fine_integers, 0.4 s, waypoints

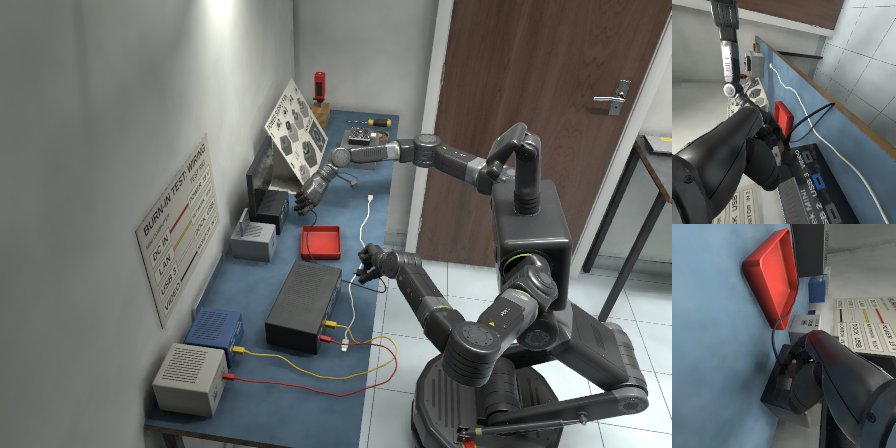R 732 -230 41, 67 1 -74, -1 100 0, 8, tips 17 31 106, 18 63 108, 6 46 63, -10 43 55, -22 42 51. L 485 113 104, 67 -7 -74, 11 99 0, 8, tips 18 -31 106, 19 -62 108, 7 -45 62, -10 -43 56, -22 -42 50. Base. Camera 414 1170 1112, 11 -78 -62, -99 -15 2
73210,-22959,4109,-172,24035,56,817,1686,3087,10644,1770,6250,10823,602,4559,6289,-995,4336,5538,-2175,4160,5062,48526,11306,10383,1328,23994,-492,784,1792,-3075,10623,1873,-6228,10822,668,-4488,6190,-1023,-4309,5558,-2195,-4162,5030,0,0,0

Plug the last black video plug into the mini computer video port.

75047,-22945,3541,-172,24005,40,0,1792,4065,10150,1994,5221,10227,604,4557,6297,-1008,4365,5509,-2134,4159,5066,48523,11311,10394,1328,23987,-495,0,1786,-3681,10311,2008,-5120,10177,668,-4491,6224,-1038,-4335,5548,-2145,-4143,5047,-3,0,2
